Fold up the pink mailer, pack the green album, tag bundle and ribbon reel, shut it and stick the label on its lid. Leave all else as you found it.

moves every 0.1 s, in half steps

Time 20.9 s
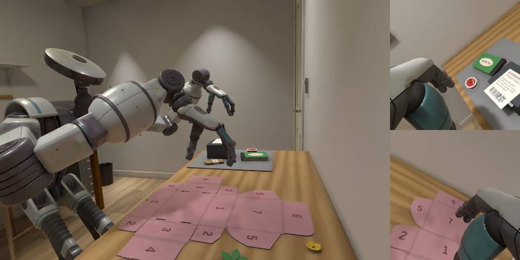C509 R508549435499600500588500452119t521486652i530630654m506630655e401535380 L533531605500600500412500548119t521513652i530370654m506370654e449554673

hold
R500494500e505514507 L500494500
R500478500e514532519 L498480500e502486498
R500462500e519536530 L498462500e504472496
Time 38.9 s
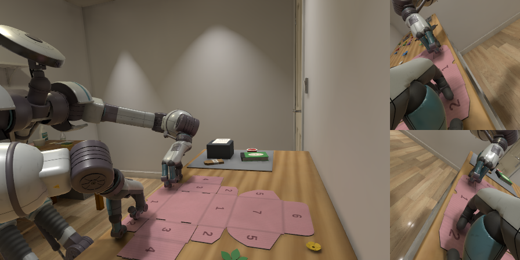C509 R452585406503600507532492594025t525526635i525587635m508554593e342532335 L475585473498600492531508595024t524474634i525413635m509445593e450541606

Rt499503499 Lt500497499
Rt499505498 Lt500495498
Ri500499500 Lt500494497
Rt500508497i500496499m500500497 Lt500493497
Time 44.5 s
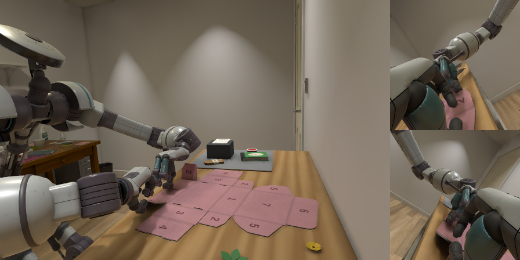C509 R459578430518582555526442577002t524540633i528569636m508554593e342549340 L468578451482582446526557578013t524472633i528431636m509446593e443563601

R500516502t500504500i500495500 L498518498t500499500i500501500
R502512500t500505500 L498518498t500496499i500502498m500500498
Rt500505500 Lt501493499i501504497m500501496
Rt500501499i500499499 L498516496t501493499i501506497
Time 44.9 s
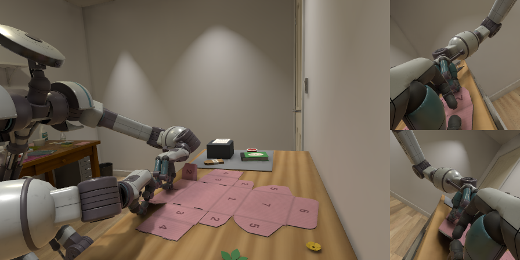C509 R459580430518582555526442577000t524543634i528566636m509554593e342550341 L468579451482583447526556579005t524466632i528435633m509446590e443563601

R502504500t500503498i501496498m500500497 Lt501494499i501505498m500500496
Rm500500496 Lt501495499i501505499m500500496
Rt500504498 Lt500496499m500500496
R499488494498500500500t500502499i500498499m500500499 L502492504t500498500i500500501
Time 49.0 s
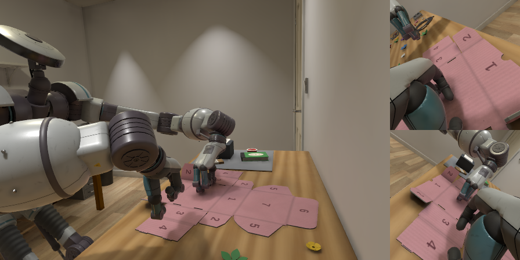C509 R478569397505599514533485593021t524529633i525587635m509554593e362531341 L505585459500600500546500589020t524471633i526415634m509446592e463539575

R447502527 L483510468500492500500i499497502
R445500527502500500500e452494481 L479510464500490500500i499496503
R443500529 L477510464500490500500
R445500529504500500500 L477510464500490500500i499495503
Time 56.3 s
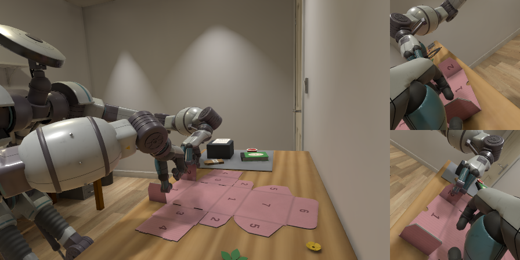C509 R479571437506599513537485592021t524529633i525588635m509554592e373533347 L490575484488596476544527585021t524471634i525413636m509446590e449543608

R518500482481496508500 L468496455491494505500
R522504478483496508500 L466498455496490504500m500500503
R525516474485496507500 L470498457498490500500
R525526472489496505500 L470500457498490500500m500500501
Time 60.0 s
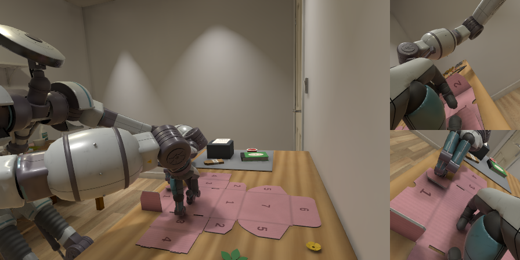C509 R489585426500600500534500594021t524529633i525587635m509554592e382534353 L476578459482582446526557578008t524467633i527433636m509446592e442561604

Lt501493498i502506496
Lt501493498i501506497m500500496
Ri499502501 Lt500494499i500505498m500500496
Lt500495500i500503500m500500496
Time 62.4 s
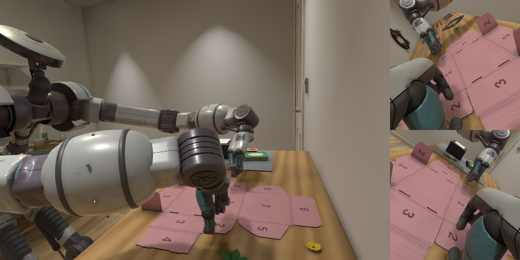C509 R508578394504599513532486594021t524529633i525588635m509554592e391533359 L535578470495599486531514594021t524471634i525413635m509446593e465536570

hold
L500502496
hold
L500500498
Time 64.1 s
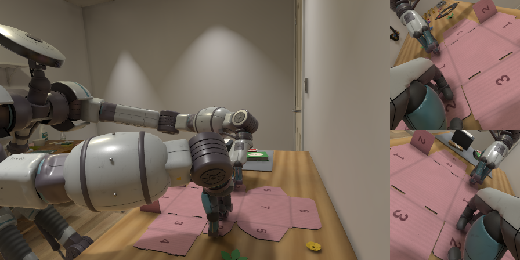C509 R511585400501600502532497595021t524529633i525588635m509554592e395532363 L533585463500600497532503595022t524472634i525414634m509446593e465536564

R502494502477500508500 L498496496523500492500
R502490502477500508500 L500494498523500492500e510464483
R502490502477500508500 L500492500523500492500i500498502
R502488504479500506500 L500490498523500492500
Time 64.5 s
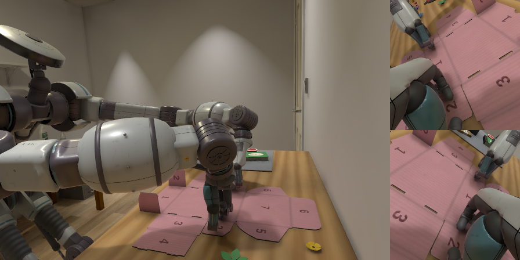C509 R511583399495599485532515594021t524529634i525588635m509554592e399527365 L533584463505599514531486594021t525471633i525413635m509446593e467529560

R501488506481500506500e517470512 L498488496519500492500i500499501
R503486506487500505500e513470509 L497486492513500495500
R503484508e509484507 L497484492
R503482508504500498500 L497482492496500502500i500501499
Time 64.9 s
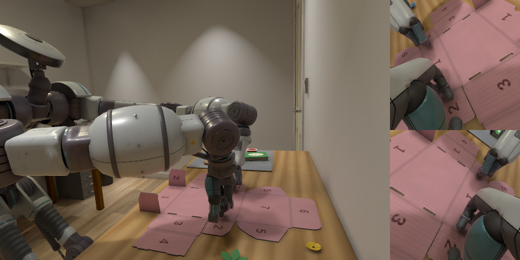C509 R511581400492597476531525592021t524529634i525588635m509554592e402522367 L533581462508597523531475592022t525471633i525412636m509446593e468525556

R503480510515500495500 L497478490487500505500
R501484508525500492500 L497482492477500508500
R501486506531500489500 L497486494469500511500
R503480508535500487500 L497480492465500513500
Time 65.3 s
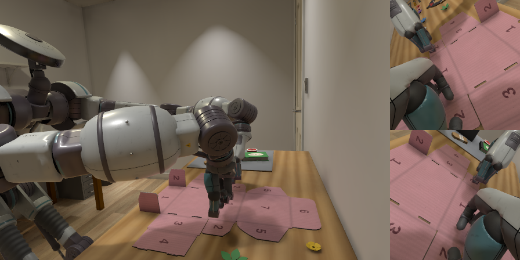C509 R512577403497600492532509594021t524529634i525588635m509554592e399525364 L532577460503600508532491594021t525471633i525413635m509446593e467528560

R507472515535500487500 L496474483463500512500
R508470521535500487500e487526493 L492470477463500512500
R510474525533500489500e488524497 L492474475467500513500
R506486517523500494500 L496486483479500508500
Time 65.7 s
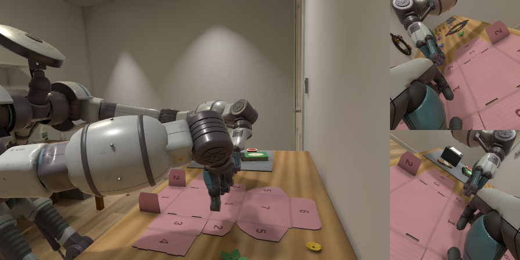C509 R513571407505599514532485594021t524529634i525588635m509554592e396531363 L530572455495599485531516594021t525471633i525413635m509446593e466535563

L499496494
hold
hold
hold
hold
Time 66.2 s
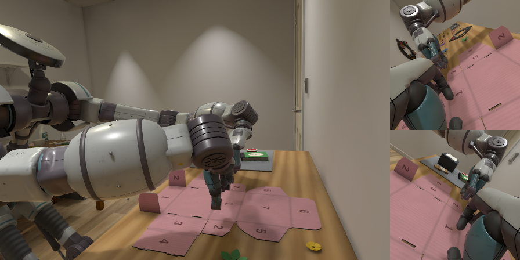C509 R514570409507598521531478592021t524529634i525588635m509554592e396532363 L530571454493597479531522592021t525471633i525413635m509446593e465536563

L500500500
R498500502 L500498502
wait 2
R500500500
hold
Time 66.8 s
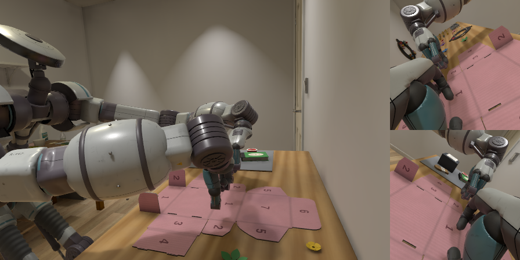C509 R514570409507598521531478592021t524529634i525588635m509554592e396532363 L530570454493597479531522592021t525471633i525413635m509446593e465536563

R494508481498500500500 L505508513502500500500
R483522450494502501500 L514522538506502499500e501494512
R473534425490502503500 L523532554508502497500e500492520
R470536419490502503500 L524532559511502495500
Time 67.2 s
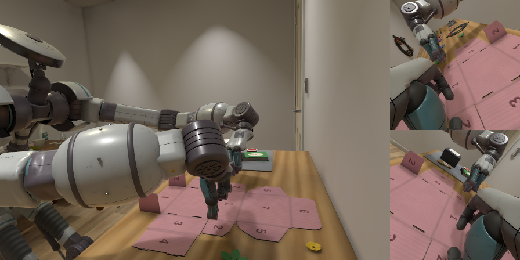C509 R510574400506598517532482593021t524529634i525588635m509554592e392532360 L533574461494598482532519593021t525471633i525413635m509446593e465535566

R478538440492500501500 L516538544508502497500
R491544473 L506546517
R502544502498500502500e501512506 L500546496
R505536511e505506507 L499534490
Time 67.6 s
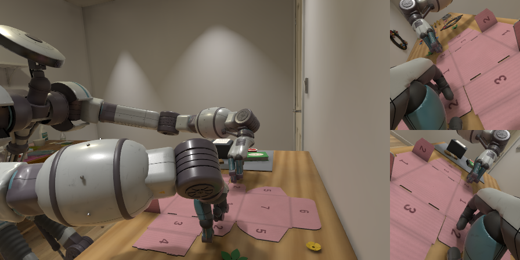C509 R508583392505599514532485593021t524529634i525588635m509554592e389535359 L534583466495599486533515593021t525471633i525413635m509446593e464538567

R505518513498500500500 L497518490502500498500
R505508515496500500500 L493508485504500498500
R506506519496500502500 L490506479506502499500
R510506521494500503500 L492506477508500497500t500501501
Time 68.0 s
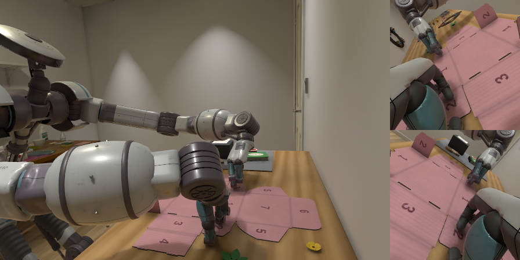C509 R509585395505599511533488594022t524528633i525588635m509554592e391535360 L533585463496599489533512593021t524471633i525413635m509446593e465538564

R508506519494500503500t499501500 L496506482
Rt499502499 L495506485502500500500
R505508513t499504498 Lt499497499
Rt499505498 Lt499496499
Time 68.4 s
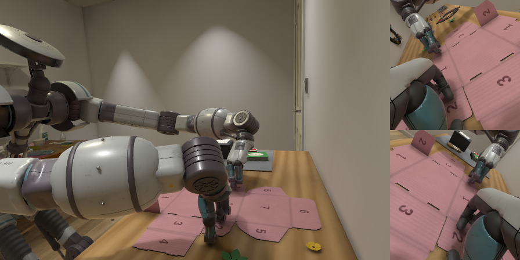C509 R509585396503600507533492594025t525525635i525588635m509554592e392534360 L533585462497600492533508594025t525474635i525413635m509446593e465537563

Rt499506497 Lt499495498
Rt499507497 Lt499494498
Rt499508497 Lt499493498
Lt499492498
R505506513500498500500t499509497 L497508490500502500500
R505504513492498503500t499510497 L495506487508502497500t499491497
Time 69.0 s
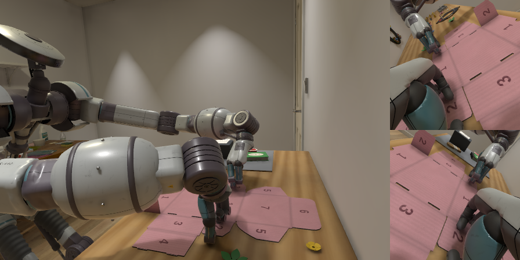C509 R509585396503600507533493594025t524525634i525588635m509554592e392534360 L533585462498600493533507594025t524475634i525413635m509446593e465537563

R505502513485500505500t499508497 L495504487515502495500t499490497
R505500513481500506500t500506498i500497500m500500499 L495502487519502494500t499494498i500501500
R505496513479498508500t501509497i501494499m500500496 L495498489521502492500t500494497i501503500m500500498
R505494511477498510500t501511496i501492498 L497494490523500490500t500491497i501505500m500501496e510464479
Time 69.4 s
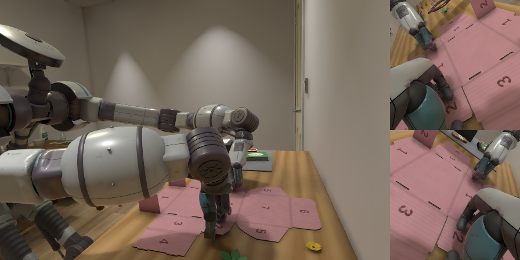C509 R509585396499600496533504594025t524525635i525586634m509554592e395530362 L533585462501600504533496594025t524475635i525414634m509446593e466533560

R505492511475500508500i501494499m500500496 L497494490525500490500t500491496i500505499
R503488512477500508500t500508497i500499500m500500496 L495490489523502492500i500503500m500500496
R505486515483498506500t499502499i499506503m500500499 L493488487519502494500t500493497i500500501m500500496
R506486517489498505500t499503499i499508503m500500506 L495486485511500495500t500495497i500497501m500500496
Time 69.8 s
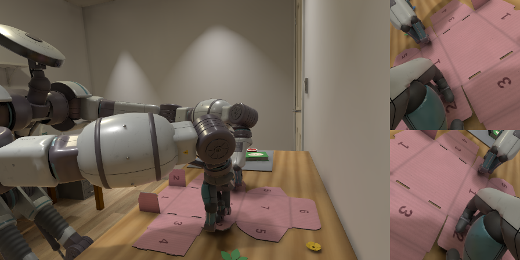C509 R509583396493597479532522592021t525526635i526582634m509554586e399525364 L533583462507597521532477592022t525474635i526418633m509446587e468527556

R506484519496500502500t499504498i499506502e511480507 L494484483t499496498i499494502m500500506
R506480519506500497500t499505497 L494480481494502501500
R506478521517498494500t499507496 L492478479483502506500t498495497i499497501
R504484518527498491500t498507495 L494484481473500511500t498494496
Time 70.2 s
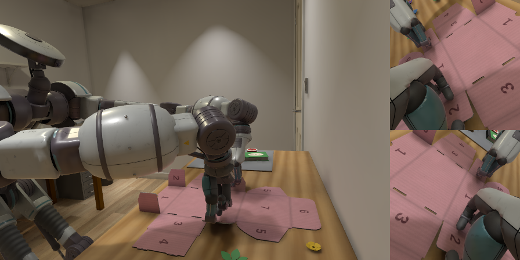C509 R510578398494598482533519593026t524525636i525587636m509554593e399523364 L532578460507598518533481592025t525475636i525413635m509446592e468526556

R506490517533500489500t499508495 L494488483467500513500t499493495
R508488521535500487500t499509495 L492488477465502513500t499492495
R511484529537498488500t500510495 L491484469462502514500t499491495e493532513
R515488534539498488500t500509496 L490486463462502516500e491534507
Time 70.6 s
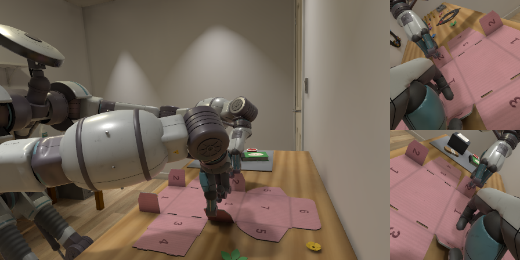C509 R510573401502600502533497594023t523528631i525587636m509554593e395528361 L531573457500600497533503594023t524473632i525413635m509446593e467531561

R515494528535500489500t502506500 L493494467469500513500t500494498
R509500515 L498502480481500508500t501497500
R504504504t501499504 Lt501500502
Rt501496504 Lt500503504
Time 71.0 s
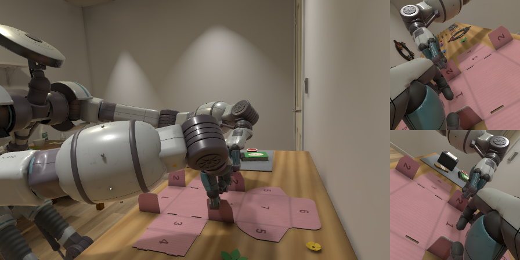C509 R512570407508598520532478592013t524537628i525587636m509554593e394533361 L529571451493598479533522592016t524465628i525413635m509446593e466536561

R502508502502500500500t501494505 Lt500503504
Rt501492505 Lt500504504
Rt501492506 Lt500504504
Rt501491506
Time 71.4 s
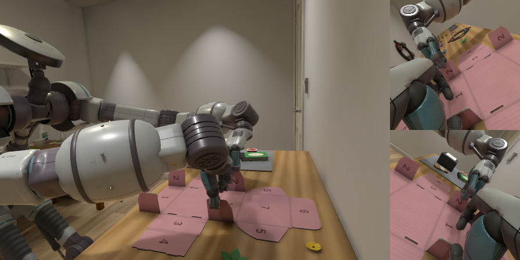C509 R513569407508597521532478592016t524535630i525587636m509554593e394533361 L529571451493597479533523592019t524469633i525413635m509446593e466536561

Rt501491506 Lt500502501
Rt501491505
Rt501492505
R502518502
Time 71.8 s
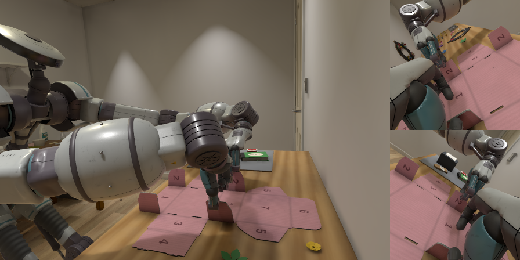C509 R512569407508598520532478592022t524529633i525587636m509554593e393532361 L529571451493597479533523592022t524472635i525413635m509446593e466536561

hold
Rt501497504 Lt501500499
Rt501497503i500499499 Lt501499499
R505516509508498499500t500503501i500496500 L501502494496500502500t500499499i500504500
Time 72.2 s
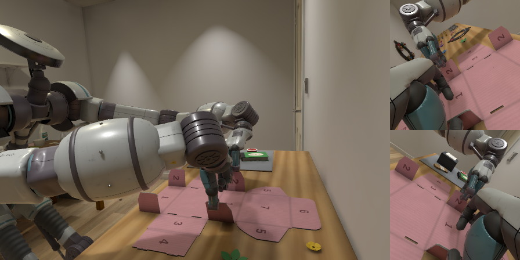C509 R512569406508598520532478592024t524526633i525587636m509554593e393532361 L529571451493597479533523592022t524472634i525413635m509446593e466536561

R506512517514498497500t500505500i500495500 L497500488489500505500i501505500
R510512521518500496500i500495500e497524506 L496502482483500506500i501505500
R510512523523500494500t501502501i501495500e495528506 L496504480479498506500i501505500
R510516521523500492500i500495500 L496510482479498508500i500505500
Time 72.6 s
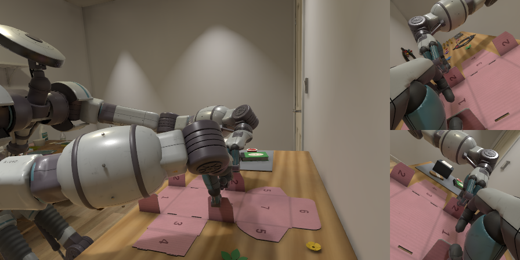C509 R514568410511595529531469590014t524534631i526582635m509554593e394536362 L528570448490595470532532589019t524471633i526418635m509446593e465540561

R508522519523500492500t500499502i501495500 L496514482479500508500i500505500
R506522517523500492500t500496501i501495500 L496516482477500508500i500505500
R505522515523500492500t500497500i501495500 L494516483477500508500i501505500
R505522513521500492500i500495500 L493518485479500508500i501505500
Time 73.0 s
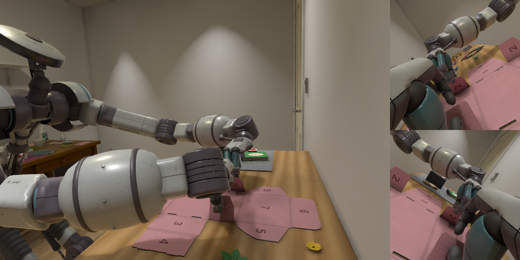C509 R515572415515588544529453584013t524532633i527576635m509554593e393545365 L527573444485588455529547583015t524471633i526424635m509446593e462549559

R505522513519500492500i500495500 L495518485481500506500i500505500
R503520510515500495500i501495500 L497520490487500505500i500505500
R503520508i501495500 L497520492i500505500
R503520508t500501500i500499499 L497520492i500501499e498504496
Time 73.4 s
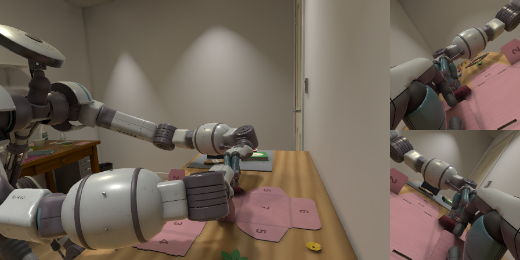C509 R516576418519582554527442577012t524531632i527571637m509554593e392551368 L525576441481582446527558577012t524470633i527429637m509446593e460554557

R501522506t500503500i500497497m500500498 L499522494t501497500i501503497m500500499
R502522504m500500496 L499522494i501504496m500500497
R503522506 L497522492m500501496
R505518509m500500496 L497518490m500500496
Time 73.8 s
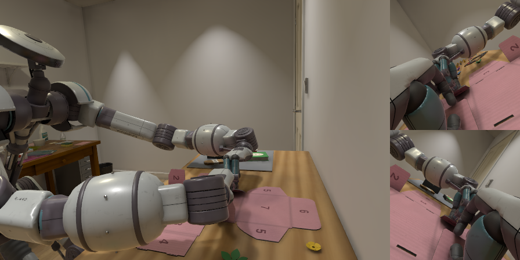C509 R516579418519582554527443578009t523535630i526575638m509554589e393552368 L525579440482582446527557578009t524466631i527428636m509446590e460554556

Lt501499501i501506497m500500496
Lt501498500i501503500m500500497
Rt501501501i501495499m500500498 Lt501497500i501503500m500500497
Rt501502500i501496499m500500497 L499514494t501496499i501504499m500500497
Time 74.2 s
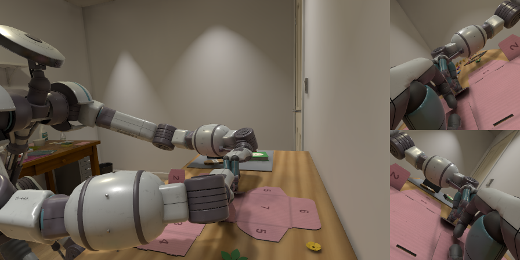C509 R517579419519583553527444578006t524534632i528568634m509554587e393552368 L525579440482583447528556578004t524465632i528434634m509446586e460554556

Rt501504499i501496499m500500497 Lt501495499i500504499m500500497
Rt501505499i501496499m500500497 Lt501495499i500505499m500500497
Rt501505499i500496499m500501497 L500510496t500495499i500504499m500499497
R502498500502500500500t501503500i500498500e496494496 L502500502t500497500i500502500
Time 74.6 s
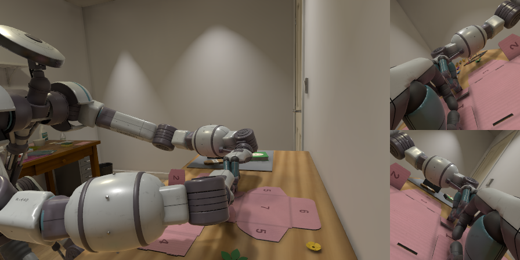C509 R517580419519582553527443578000t524539631i529562633m509555583e393552369 L525580440482582446527557578000t525459631i529440632m509446582e460554556

R497474488498500500500t500498501i498508502m500500503e493480485 L507474513502500500500t500503503i499491502m500500503
R491448469494500501500t500493502i498518502m500497506e490464475 L511448529506500497500t500508502i497482502m500500506
R481434450489500505500t499490502i497522502m500498507 L517434550513500495500t500511502i497478502m499500510
R470440433483500506500t500492501i498517501m500500508 L519444572517500494500t500509501i498482501
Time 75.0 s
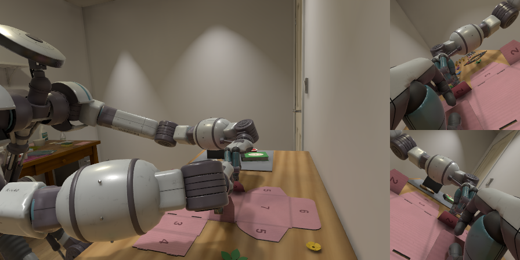C509 R515571412517585549528448581011t524534633i526578635m509553587e391545364 L527571446483585451528552581010t524465633i526424635m509446587e462549561

R459460424481500506500 L516458586519500494500t500506500m500500506e508454559
R448480419481500506500t500498500 L511482597519500494500i499495500e503462569
R440496418483500506500 L504496603518500496500t500501500m500500501
R434504419483500506500e444476454 L500504604517500496500
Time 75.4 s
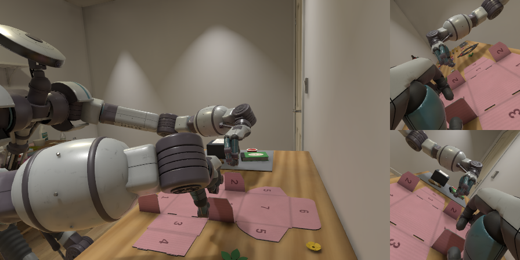C509 R504566395514592537530461587020t524530633i525587635m509554593e382538354 L530566466488592463530539587021t524471633i525413635m509446593e462541575

R431510421485500507500e444478456 L498508604517502496500
R431512427483498508500e441480462 L492514600517502496500
R425526442481498508500e437488464 L477526592519500494500
R421540466479500508500e429494463 L460540579521500494500
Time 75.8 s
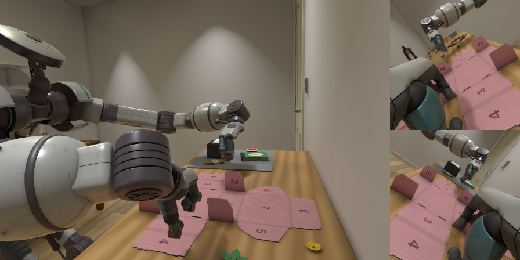C509 R489569379510596525531473591021t524529633i525587635m509554593e369534345 L528569488492596474532527591021t524471633i525413635m508446593e458539592

R418554494479500508500e427500467 L440554556521502494500
R433552512483500506500e442502476 L439552532518502496500
R465530511491500505500 L464530515510500497500
hold
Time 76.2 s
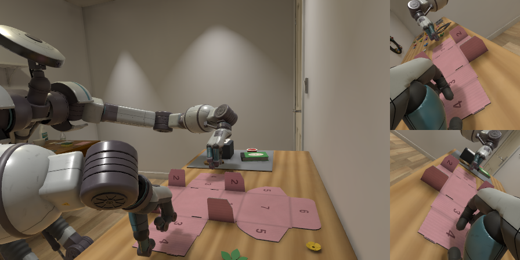C509 R475579379506599513533486593021t524529633i525587635m509554593e356534340 L517579497496599486533514593021t524471633i525413635m508446593e452540604

hold
R502500500
hold
hold
